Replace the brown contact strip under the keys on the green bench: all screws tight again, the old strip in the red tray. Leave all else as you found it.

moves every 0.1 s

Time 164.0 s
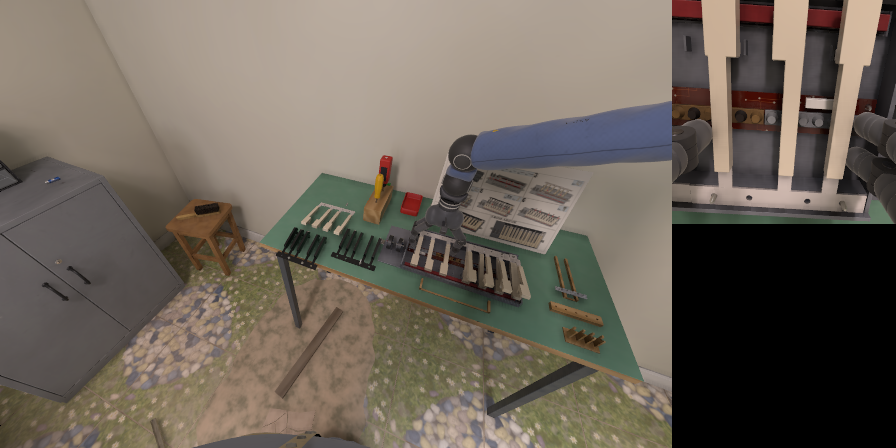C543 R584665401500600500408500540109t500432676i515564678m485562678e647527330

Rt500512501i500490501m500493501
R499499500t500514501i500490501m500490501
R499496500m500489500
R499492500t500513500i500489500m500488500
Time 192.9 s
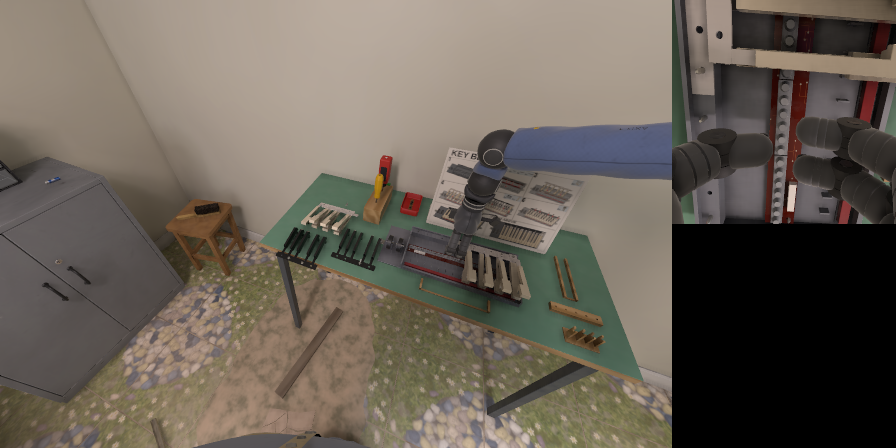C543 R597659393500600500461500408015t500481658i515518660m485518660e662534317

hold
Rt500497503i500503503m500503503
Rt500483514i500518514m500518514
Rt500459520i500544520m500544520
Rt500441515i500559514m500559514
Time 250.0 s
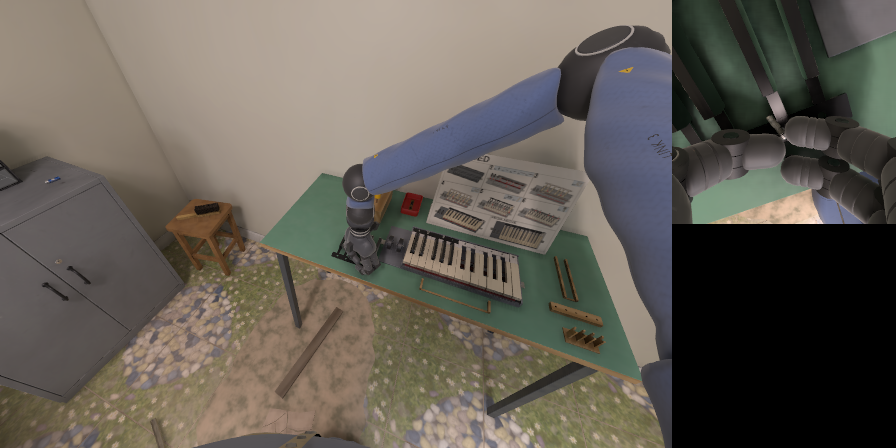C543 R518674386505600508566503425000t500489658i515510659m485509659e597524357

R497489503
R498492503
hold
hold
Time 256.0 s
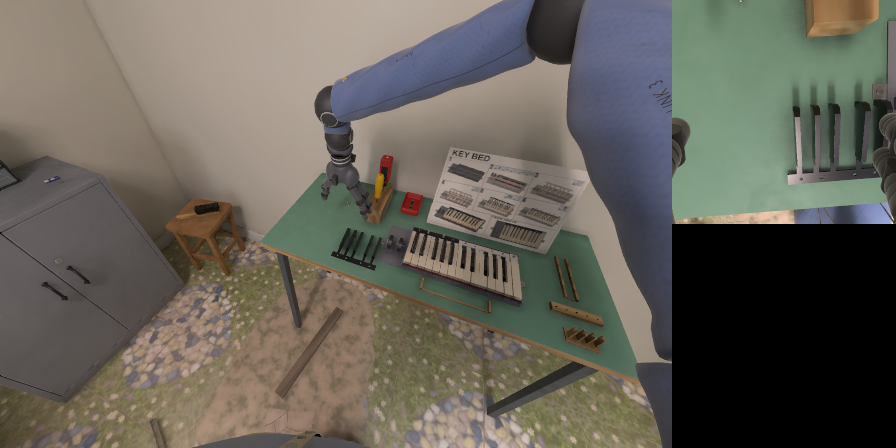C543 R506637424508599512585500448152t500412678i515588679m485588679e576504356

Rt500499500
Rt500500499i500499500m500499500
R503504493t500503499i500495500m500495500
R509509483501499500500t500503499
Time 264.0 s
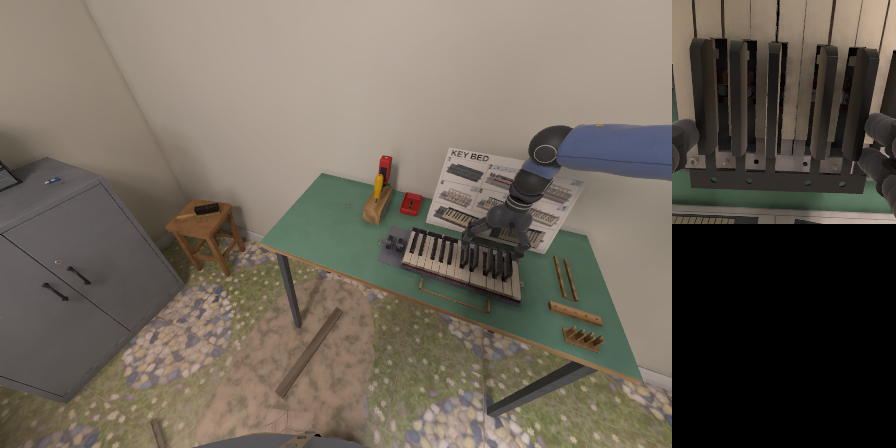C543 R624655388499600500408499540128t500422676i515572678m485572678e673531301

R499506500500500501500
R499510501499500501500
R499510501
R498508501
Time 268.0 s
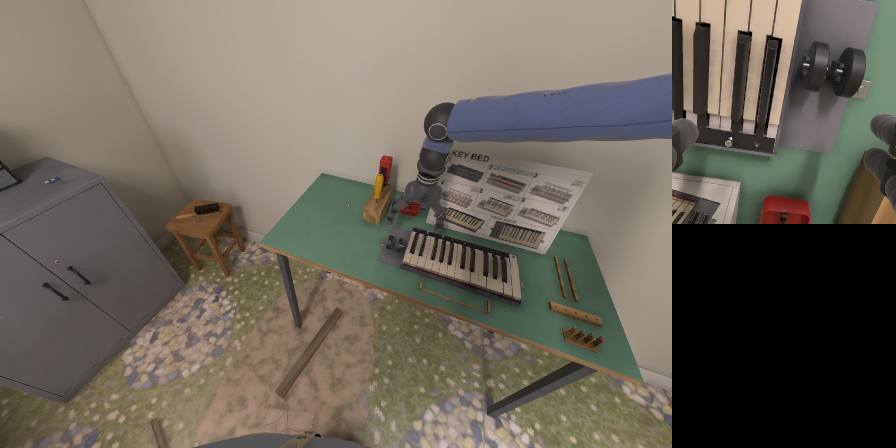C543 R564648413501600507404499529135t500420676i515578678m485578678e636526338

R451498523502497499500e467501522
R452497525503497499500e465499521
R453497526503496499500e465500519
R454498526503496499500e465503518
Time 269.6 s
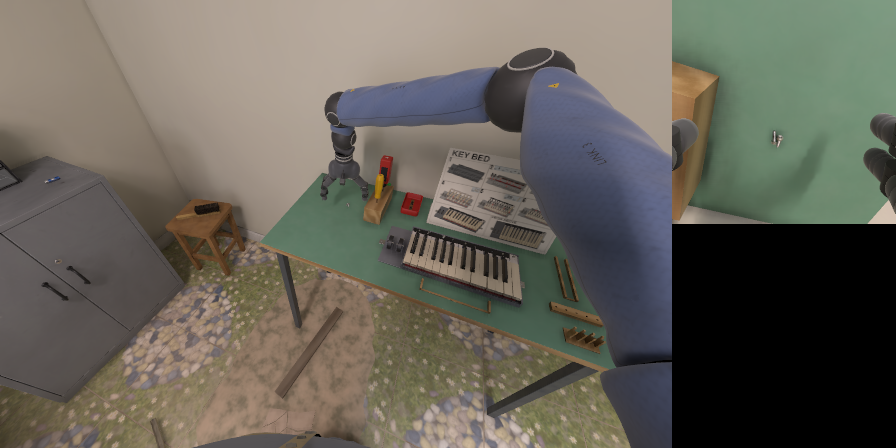C543 R506648450503598517401500515135t500420676i515578678m485578678e576531363

hold
R495499498499493500500t500504500i500497500m500496500
R491498497498485499500t500512500i500489500m500488500
R487498496498478499500i500489500m500488500
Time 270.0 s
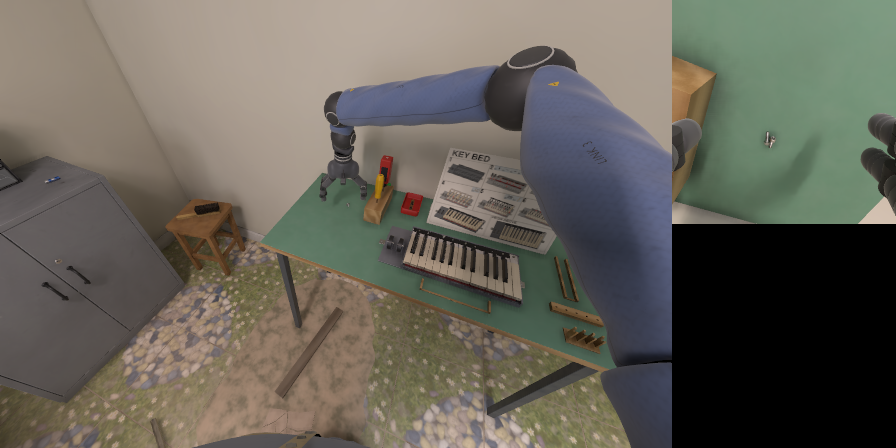C543 R504648449501599516400501504126t500425677i515574678m485573678e575530363

R485498495497473499500t500509500i500489500m500488500
R486498495497471499500t500505500i500489500m500488500
R488498497497471499500t500504500i500489500m500488500e493488499
R490499498497471499500t500506500i500489500m500488500e491488499
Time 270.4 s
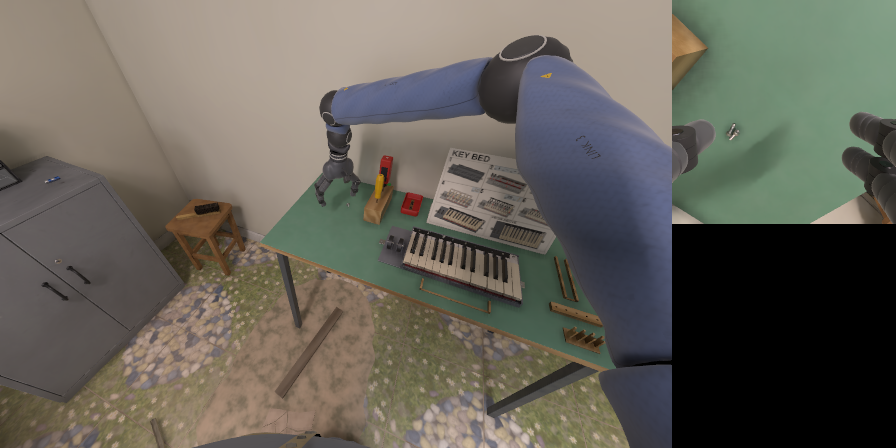C543 R499647447497599511408502461102t500434677i515559678m485558678e570526362

R492500499497470498500t500508500i500489500m500488500e490490499
R494500499497470498500t500509500i500488500m500488500e489490499
R495499501497471498500t500509500i500488500m500488500
R496501501498471497500t500509500i500488500m500488500
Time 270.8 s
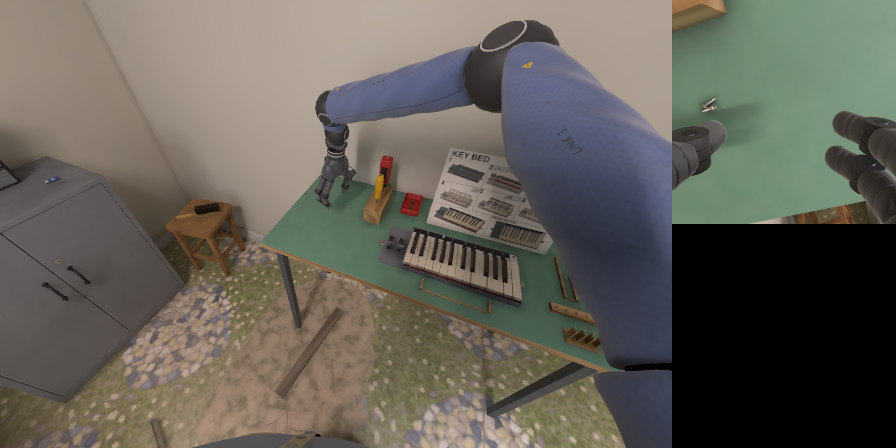C543 R496647447496600505435501424078t500444677i515546678m485543678e563523362

R498501502499471497500t500510500i500488500m500488500
R498500502499470497500t500512500i500488500m500488500e491498500
R499500502499470496500t500512500i500487500m500488500e495505501
R498502502500470496500t500512500i500487500m500488500e496504501
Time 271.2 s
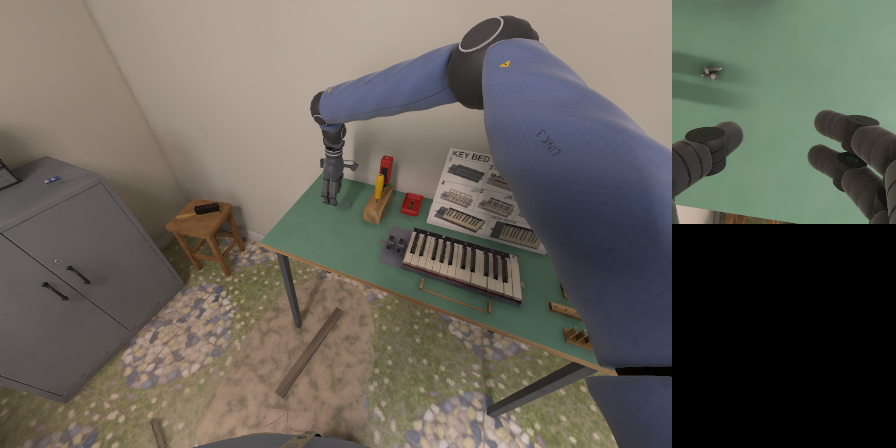C543 R496647448499600502477502403050t500458677i515531678m485529678e556522362

R498501502501471496500t500512500i500487500m500489500e497503501
R499501502502471495500t500512500i500494500m500494500e500503501
R499502502502471495500t500512500i500494500m500496500e501500500
R499502502503472495500t500512500m500498500e504498500
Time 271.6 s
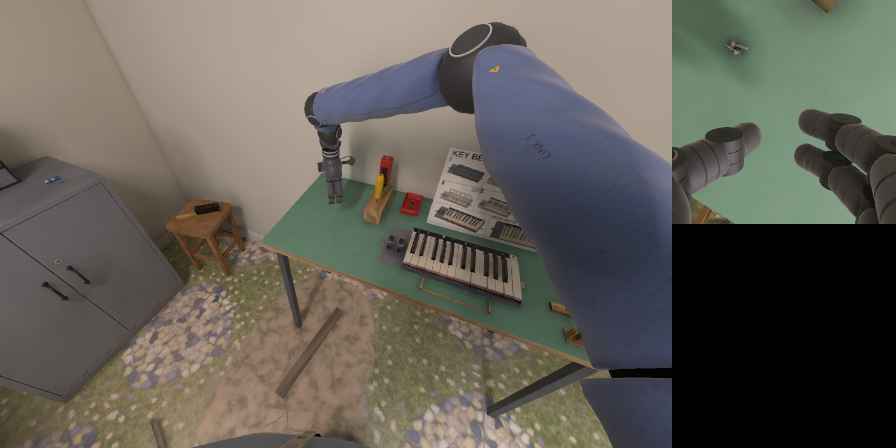C543 R496648449504600505522504403025t500473677i515520679m485519678e553523362

R499502501503472494500t500502499i500495499m500496499e507498499
R500501502504472494500t500502500i500499500m500499500e508500501
R500502502504473493500t500503499i500498499m500498499e510497499
R501503502504474492500t500508498i500496498m500495498e505495499
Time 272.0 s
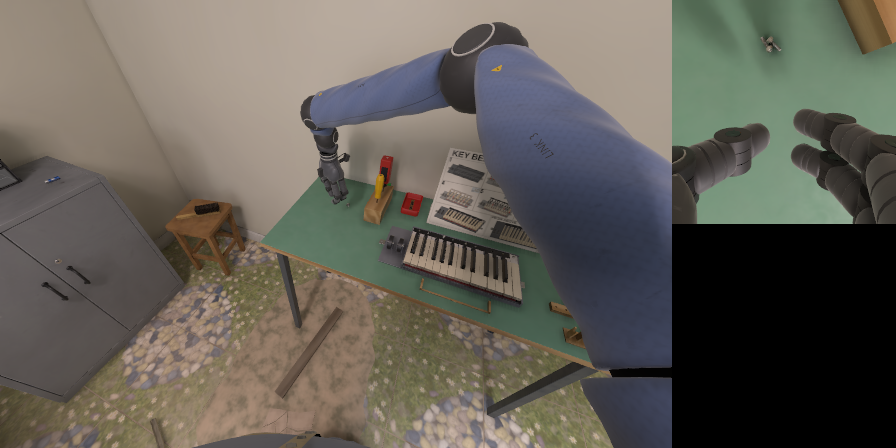C543 R496649450509599514561505421016t500478676i515517678m485517678e554523362

R501502503504476491500t500499500i500500499m500499500e505497499
R501502504505477490500t500502499i500498499m500498499
R502502505505478490500t500499501i500503501m500503501e499490498
R502502504506479489500e503497500
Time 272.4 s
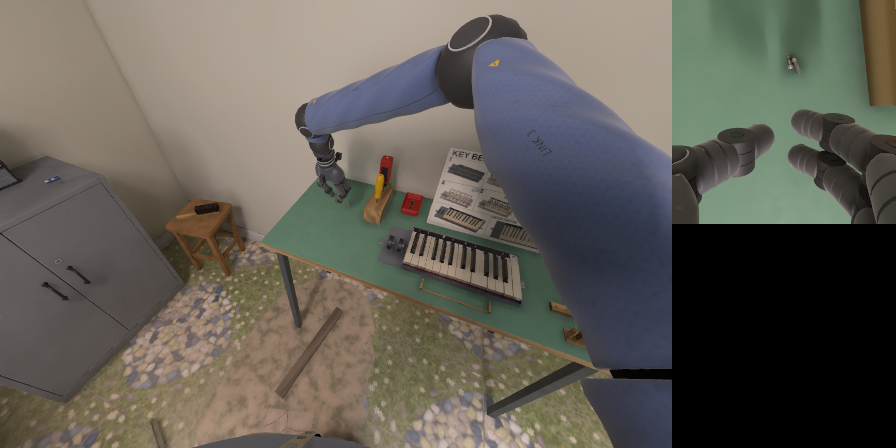C543 R497650452517595525586499449011t500481675i515515677m485515677e552521362

R503503504506480488500e505500500
R504504505506481487500t500500501e505504501
R503503506507483487500e509509502
R503505506507484488500e514514503
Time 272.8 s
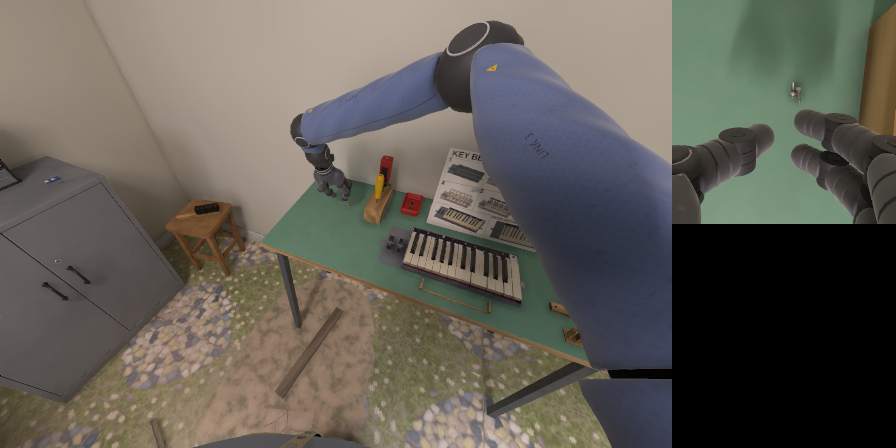C543 R499651455524588540596485475014t500481677i515517678m485517678e553524363

R504507506508485488500e515515503
R505508506509486488500e511508501
R506509506510487489500e511507501
R505511506511488490500e514513502
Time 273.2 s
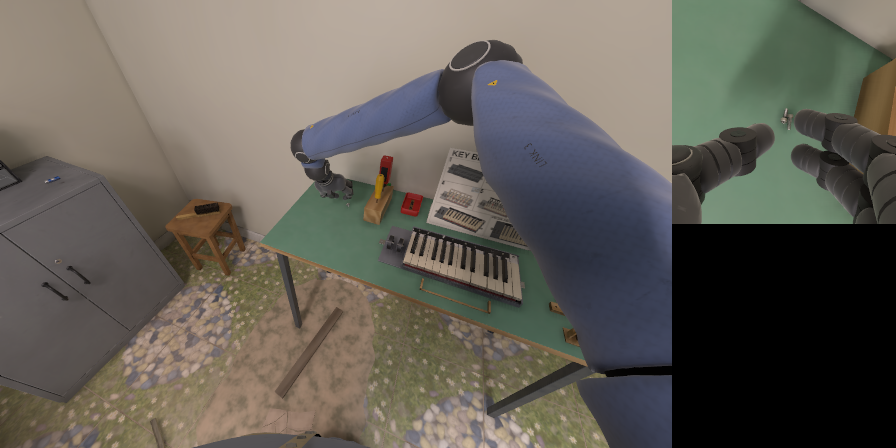C543 R502654458528577557595471493014t500481677i515517678m485517678e556529364

R505512507512490491500e516520503
R506514508513492493500e518524503
R506516508514493494500e517527503
R507516508514494494500e517528502
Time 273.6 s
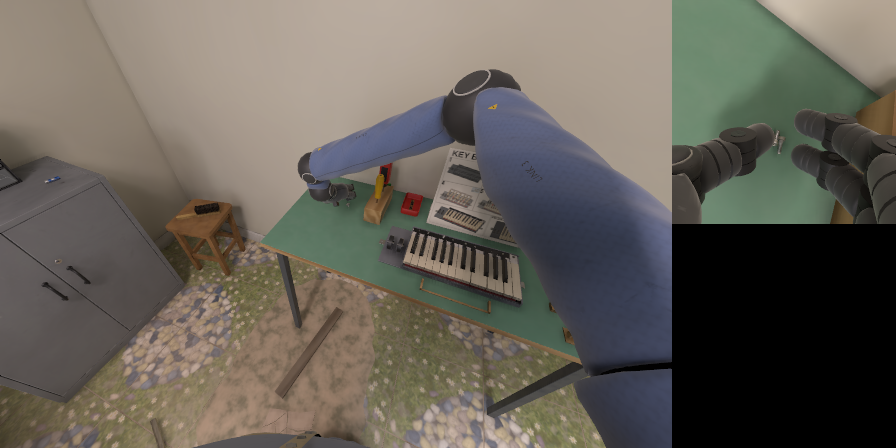C543 R505659462528562574592460499014t500481677i515517678m485517678e561540365

R506516507514494495500e518527501
R505513506512495496500e515521500
R504511504509497497500e511517499
R502505502505498498500e508507500
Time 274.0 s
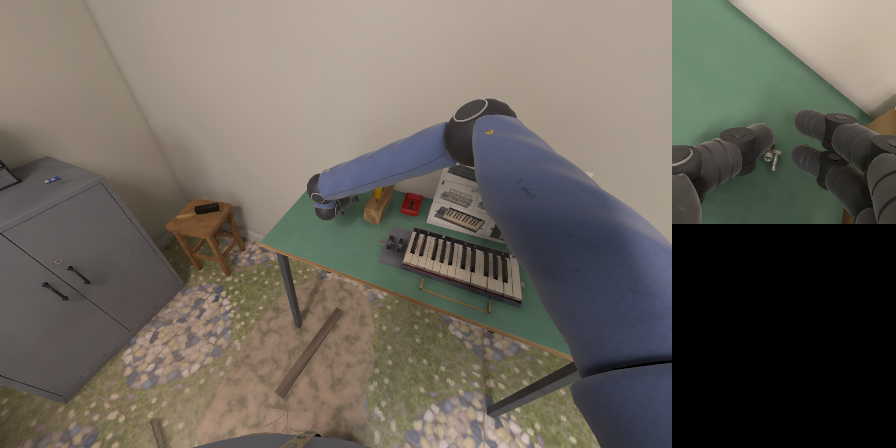C543 R508664465526547585589455498014t500481677i515517678m485517678e565550366

R500502500e507501500
Re506498499
hold
R498500501500500501500
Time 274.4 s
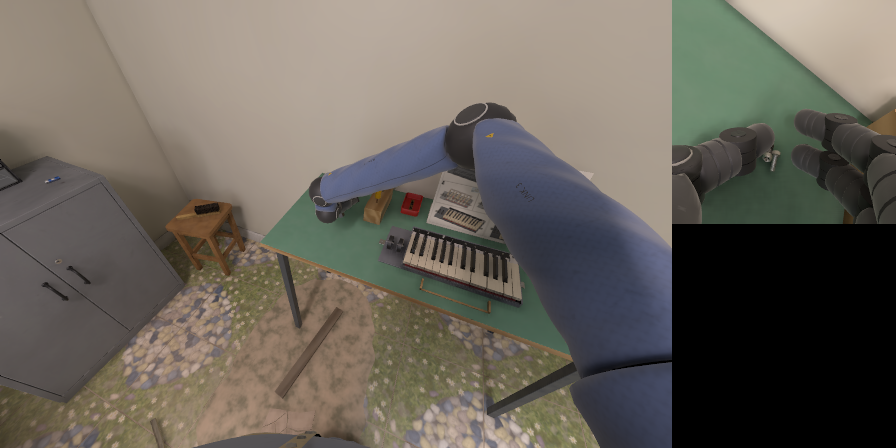C543 R508665465525545585589454498014t500481677i515517678m485517678e566551366

R496500503496503504500
R494499506492505508500
R492500507490506510500
R492499508489507511500
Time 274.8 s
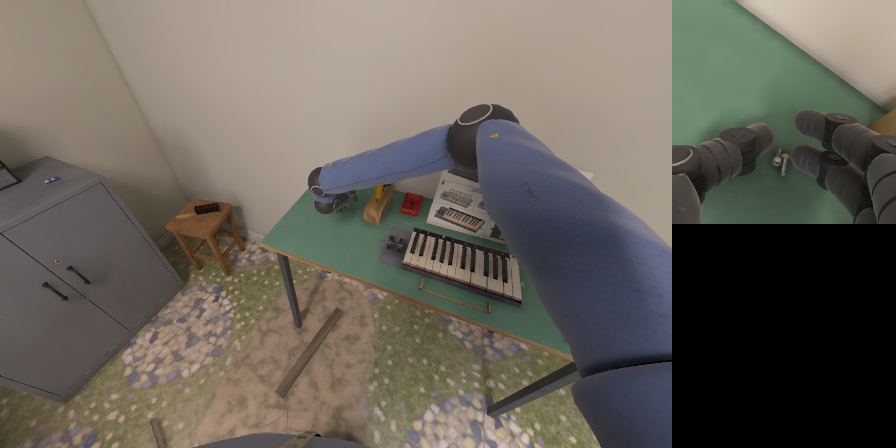C543 R506665467525556579593463496014t500481677i515517678m485517678e567552365

R491499509488507511500
R491499509487507512500
R491501508488506512500
R493503508490506510500
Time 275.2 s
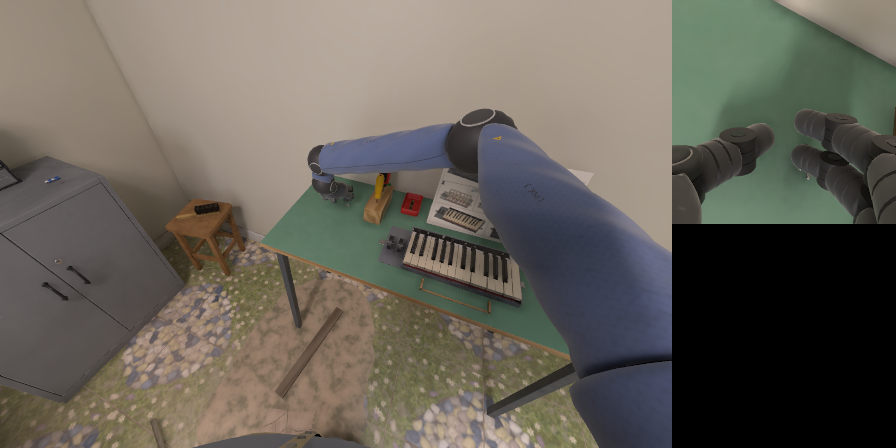C543 R502665471522574564597479492014t500481677i515517678m485517678e567555365

R496506505493504506500
R497508502497501503500
R499508500
R499507500
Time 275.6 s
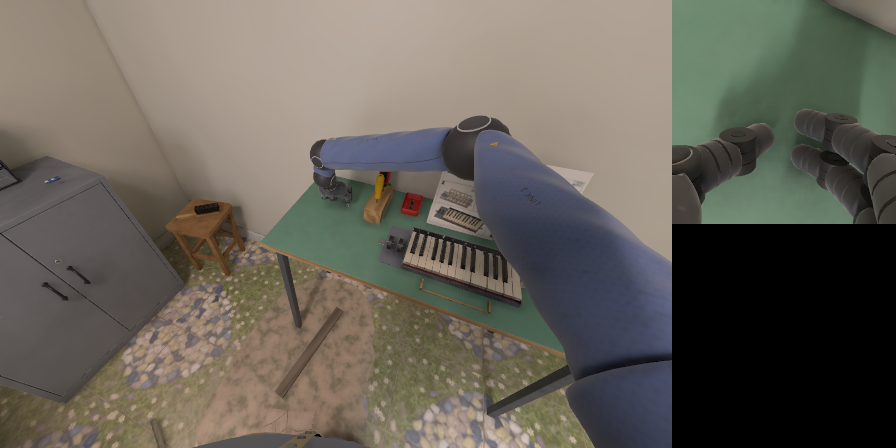C543 R501669472519579558598484489014t500481677i515517678m485517678e566557365

hold
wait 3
R500501500
R499502500
Rm500501501
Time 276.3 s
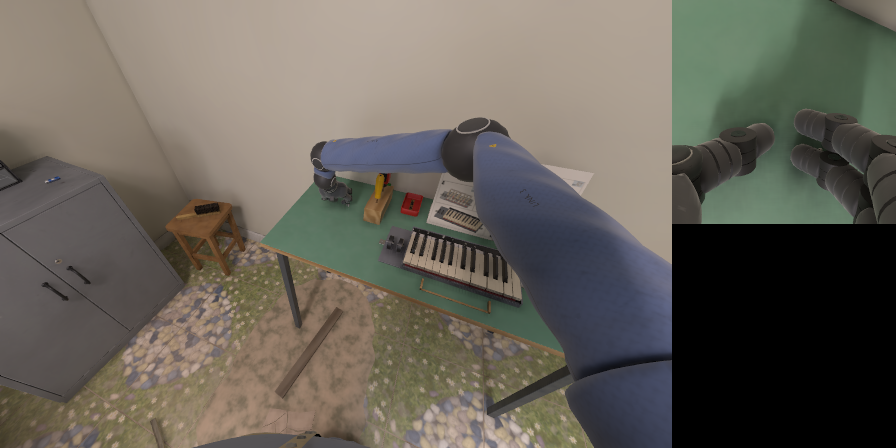C543 R501670472519579558598484489014t500481677i515517678m485517677e566558366

hold
Rm500501501
hold
R500501500
R500498499
R500494499
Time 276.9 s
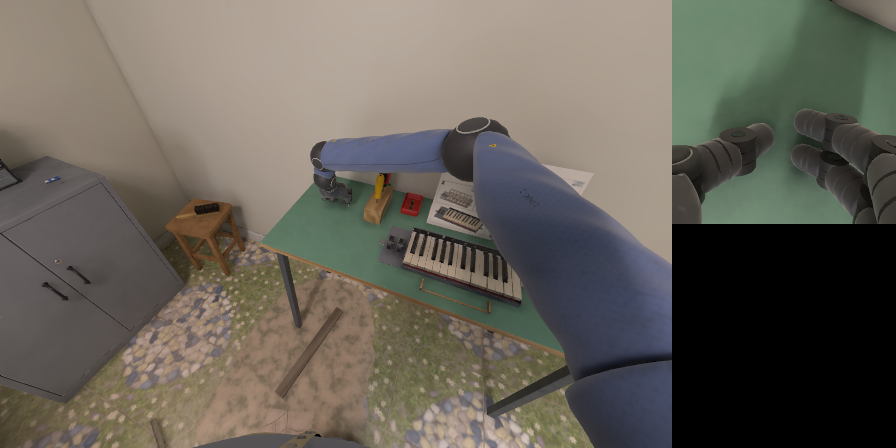C543 R501669472519579558598484489014t500481677i515517678m485517678e566558365

R503493499
R506495499
R506498498
R505501498
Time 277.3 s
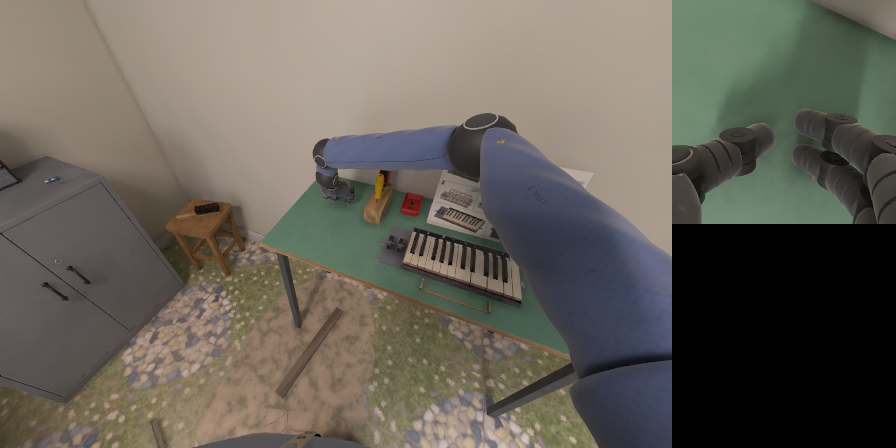C543 R504667471519579558598484489014t500481677i515517678m485518678e569556365

R502502497
R499502497
R498501496
R498500495
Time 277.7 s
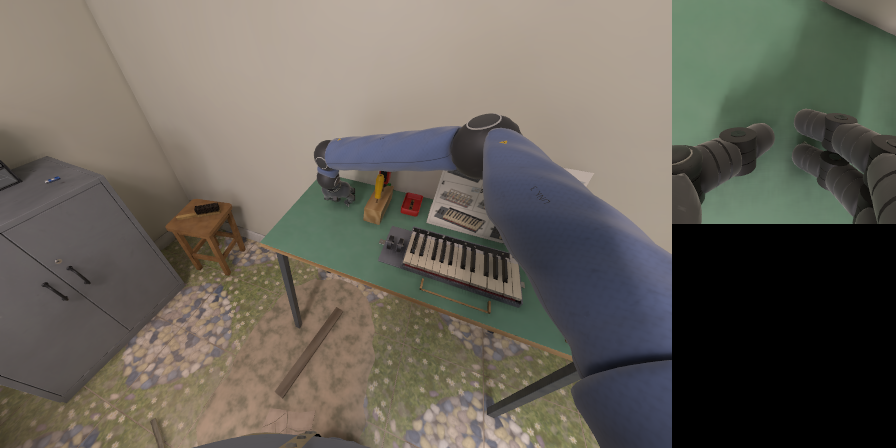C543 R504668470519579558598484489014t500481677i515517678m485518678e570556365

R497500495
R496500495
R496500494
R496500493
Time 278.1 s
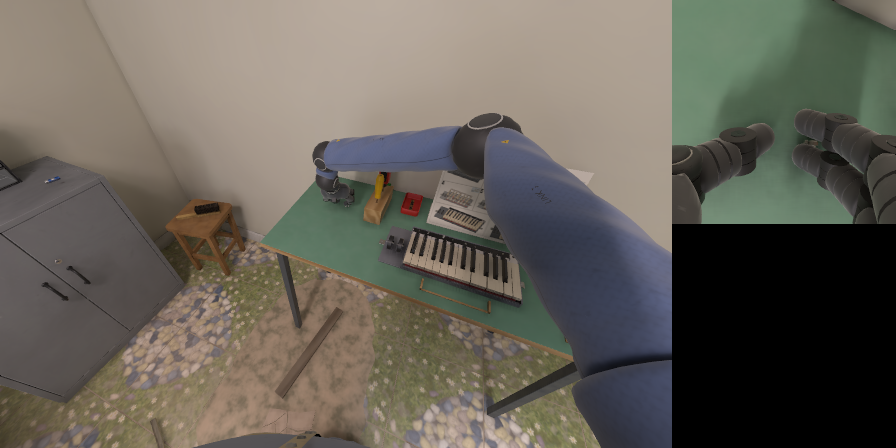C543 R503668467519579559598484489014t500481677i515517678m485518679e570556365

R496500493
R496500493
R496500493
R496500493
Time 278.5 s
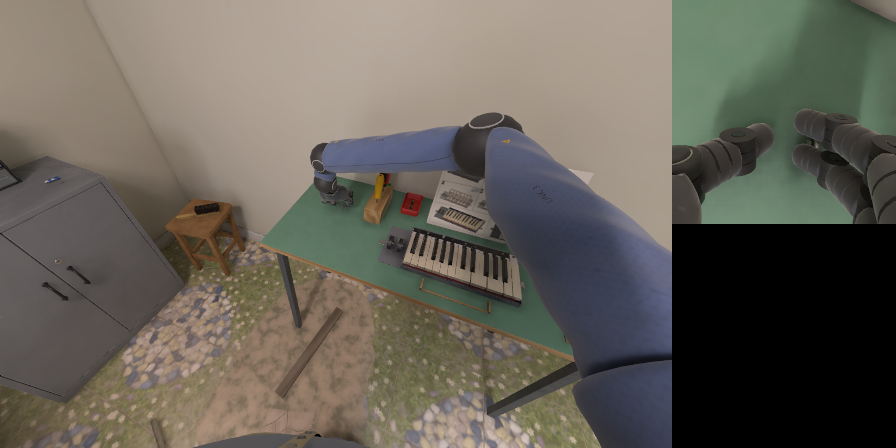C543 R502668464519579559598484489014t500481677i515517678m485518679e571556365

R496500493
R496500493
R496500493
R496499494500500499500
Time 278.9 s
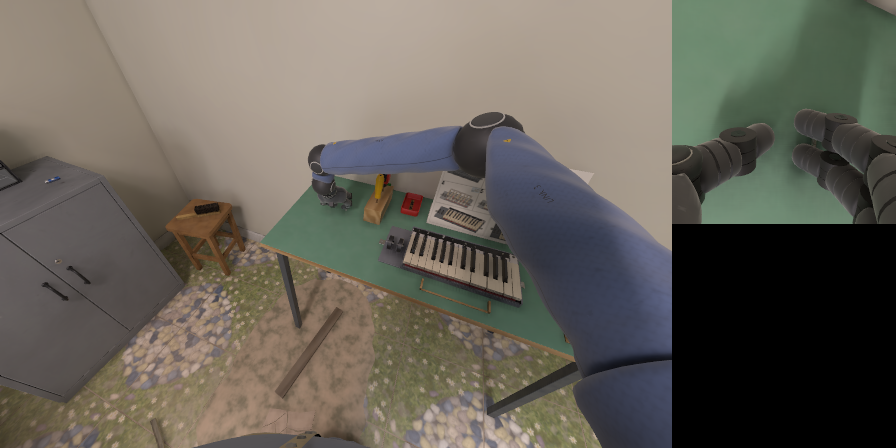C543 R501668461519579559598484489014t500481677i515517678m485518679e571556365

R498495497502499497500
R500492499505497495500
R501494498509495491500
R501498495512494487500
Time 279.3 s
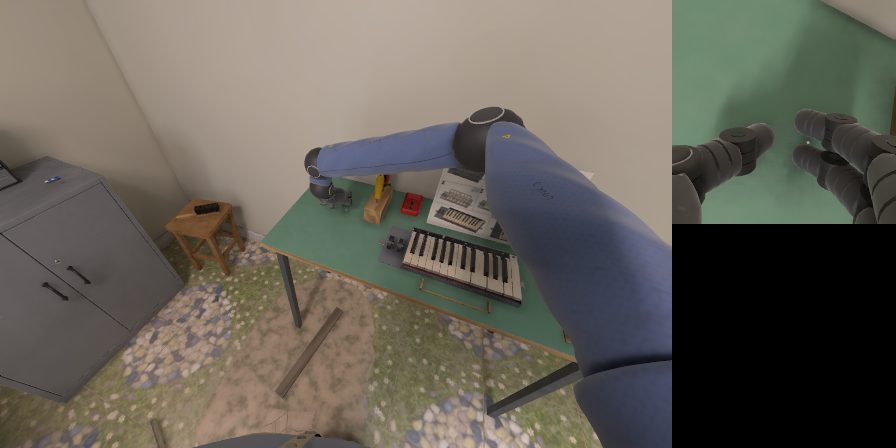C543 R501665460522572565597477492014t500481677i515517678m485518679e569553365

R500500494514493486500
R501500494514493486500
R502500495513494487500
R502501496511495489500
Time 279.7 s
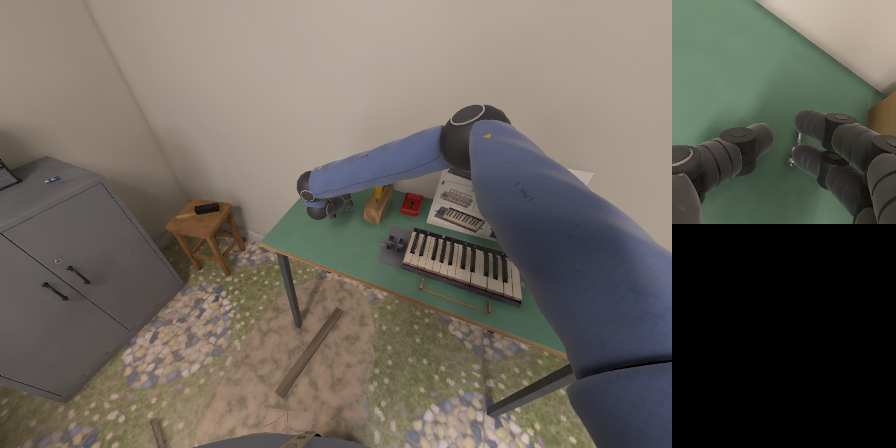C543 R502665458527552581591459496014t500481677i515517678m485518679e563552366

R501501498507497493500
hold
hold
R499500500
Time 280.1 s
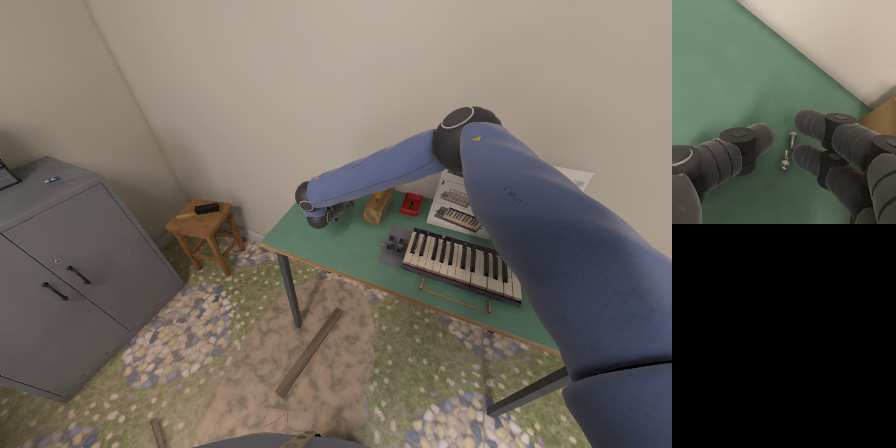C543 R502665458528545585589454495014t500481677i515517678m485518679e560553366

hold
hold
R504503501499498500500t500501499m500498499
R509506502498496500500t500505498i500498499m500496498
R512507502498495501500t500503500i500498500m500496500e527490498
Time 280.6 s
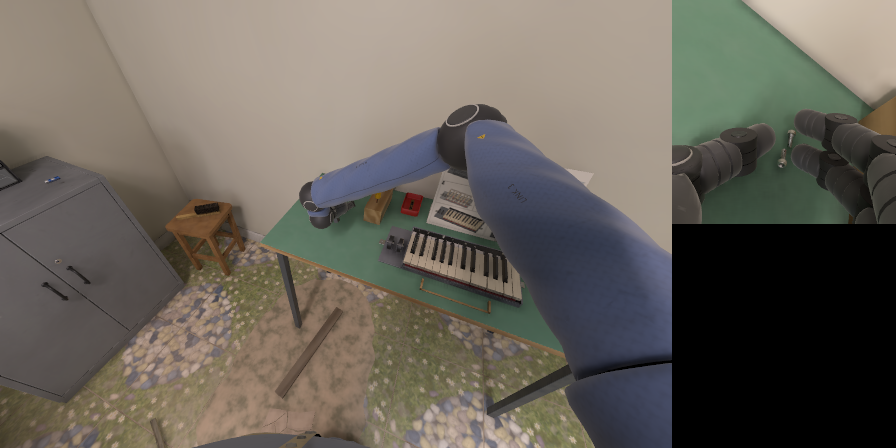C543 R504666458526546585589454499012t500482676i515517678m485516678e563552366

R511507502498495501500t500502500i500499500m500498500e529494499
R507507501499496501500t500505498i500495499m500496499e525499499
R502507501t500501500i500500501m500499500e518504497
R500508500499499500500t500504499i500497499m500496499e511505499
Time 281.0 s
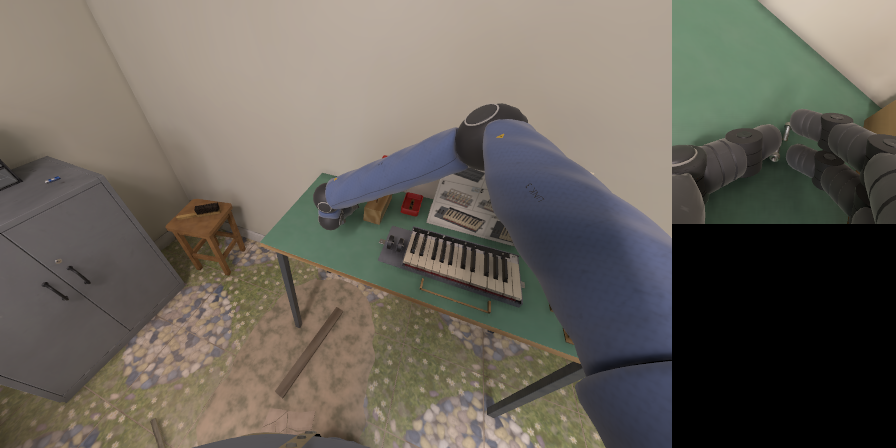C543 R507669459521548585589455504004t500487675i515514677m485513677e571553365

R499506500t500498502i500500501m500501501
R499504500t500501499i500497499m500498499
Rt500498501i500500501m500502501
Rm500501501
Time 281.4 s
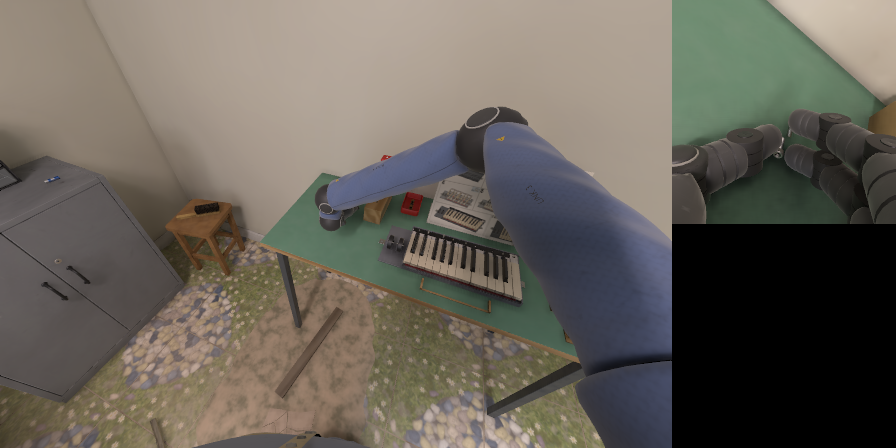C543 R508670459520549585589455504004t500487675i515513678m485512677e571553365

hold
hold
R499501500t500498501
R499502500
hold
Rt500497502
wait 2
R500502501498500500500t500496502
R500502501496500501500
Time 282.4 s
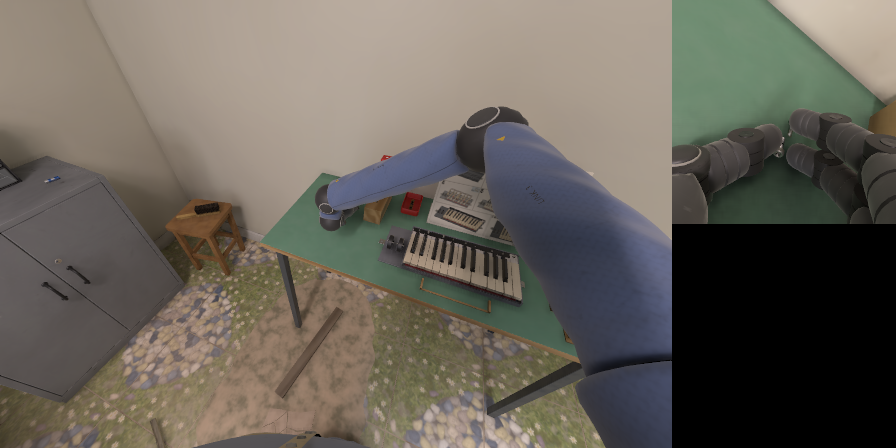C543 R508670459520549585589455505004t500487676i515514678m485513678e572553365

R500501501495500501500t500495502
R500502501496500501500
hold
Rt500494502
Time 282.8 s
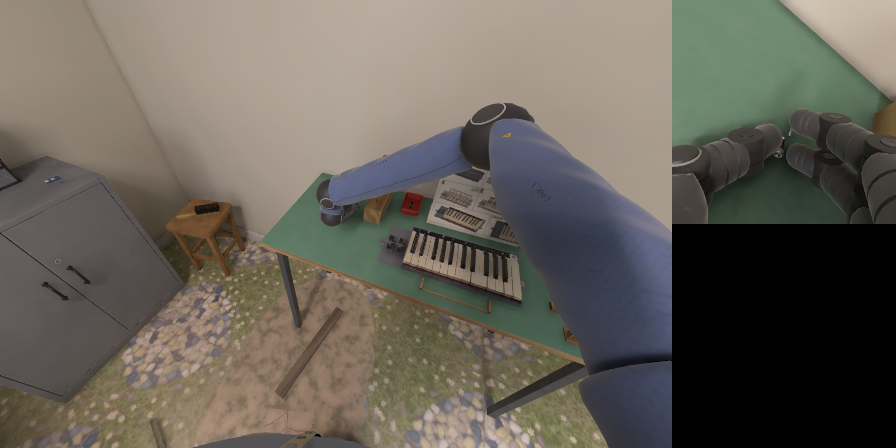C543 R508670460519554582590457507004t500487676i515514678m485513678e573551365

hold
Rt500493502
hold
R499502500503500499500t500493502
R499503499506500498500t500493502
R499503499508500497500
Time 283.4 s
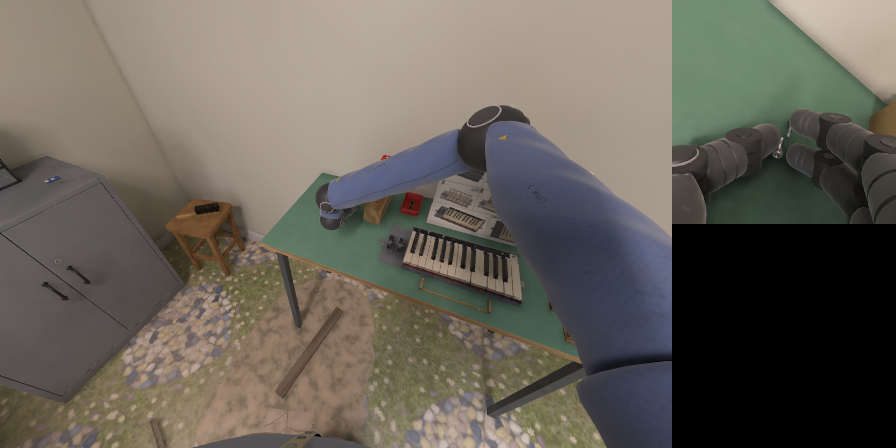C543 R508670459520548585589455504006t500485676i515514678m485513678e572552365

R499503499508500497500t500494502
R498503500505500498500
R499503500
hold
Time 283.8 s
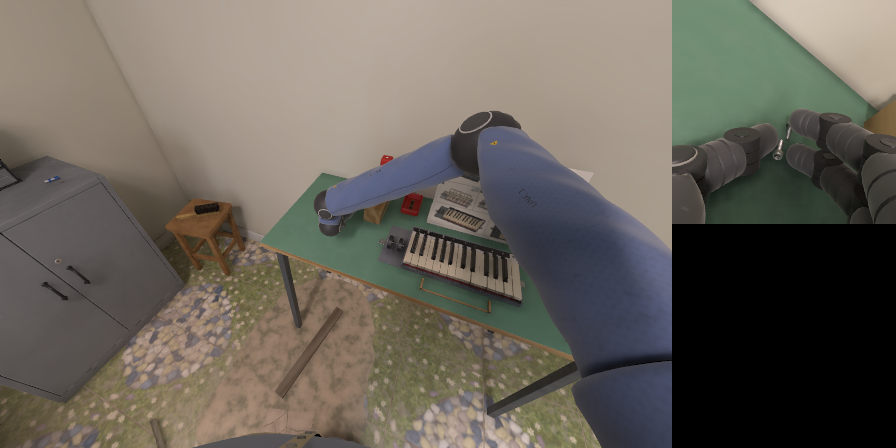C543 R508670459521542588588453501007t500484677i515514678m485513678e570555365

R500503500500500500500
hold
Rt500496502
Rt500502501i500495500m500495500
R499502500t500505500m500494500
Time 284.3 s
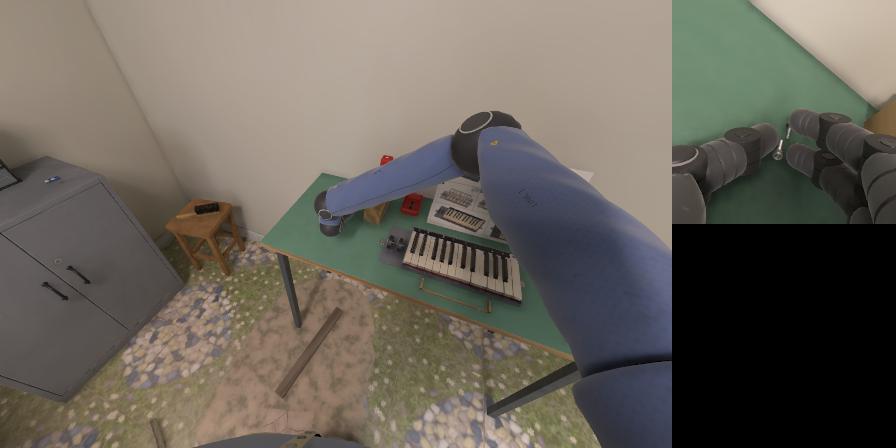C543 R508670459521542588589454501006t500484677i515513678m485512678e570555366

R500502500t500506500i500494500m500494500
Rt500504498i500498499m500498499
R500501500t500504498i500497499m500497499
Rt500504498m500497498
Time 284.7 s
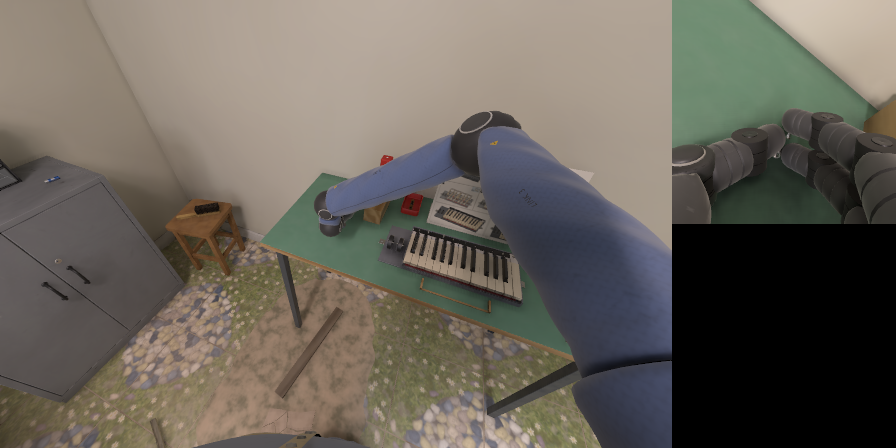C543 R508670459521542588588453501000t500490676i515508678m485509678e570555365

Rt500504499i500498499m500496498
hold
hold
Rm500496499
